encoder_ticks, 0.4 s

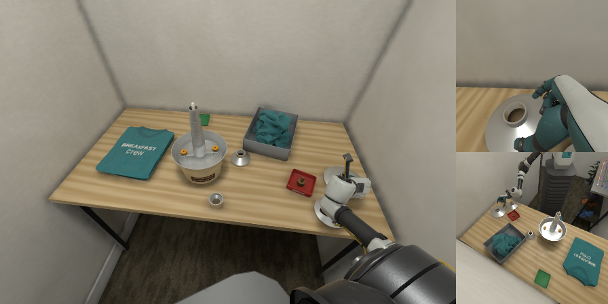R joints -16 44 79 -17 -65 163, 316 -683 93, 59 -44 -68, -59 -81 2, 51, tips 15 1 124, 15 91 125, 6 44 74, -10 40 66, -22 39 60. Torso joints 447. Base. Head -23 46. Camera 64 -38 751, 64 -27 -72, -39 -92 0
1865,2553,2950,1849,1311,3904,51,15,1,124,15,91,125,6,44,74,-10,40,66,-22,39,60,447,0,0,2048,1788,2569

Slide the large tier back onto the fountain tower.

1888,2549,2910,1858,1309,3928,51,15,2,124,15,92,125,6,44,74,-10,40,66,-21,39,60,447,0,0,2048,1789,2569
